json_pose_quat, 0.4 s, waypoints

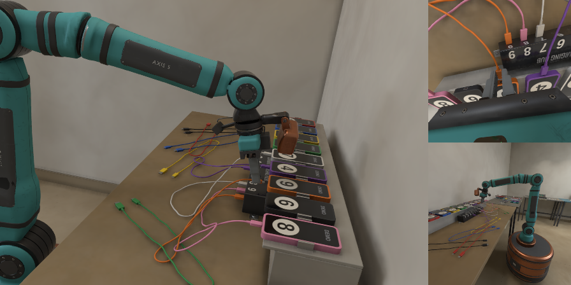R 680 -41 118, 26 -7 -96, 25 97 0, 11. Camera 494 -807 513, 8 92 -37, 99 -5 10
{"arm": {"position": [0.680, -0.041, 0.118], "rotation": [0.133, 0.125, 0.983, -0.016], "gripper": 0.011}}

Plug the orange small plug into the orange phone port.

{"arm": {"position": [0.690, -0.044, 0.119], "gripper": 0.000}}
